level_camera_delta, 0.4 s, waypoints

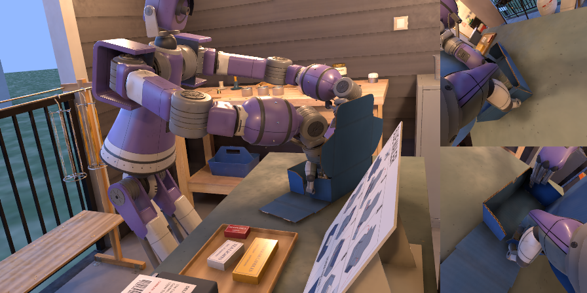R 211 452 974, -18 97 -19, 63 26 73, 0, tips 19 33 108, 20 49 105, 6 45 62, -10 43 56. L 327 428 1156, 19 98 -6, 74 -10 66, 3, tips 16 -34 124, 16 -58 125, 7 -45 62, -10 -43 55. Base. Camera 468, -3 28 96, 99 11 0

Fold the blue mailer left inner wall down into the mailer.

R500502500501501500500t501507496i501496497m500500500r500500500 L500509501515500485497t500492498i501508497m500500501r500501501 B500500500
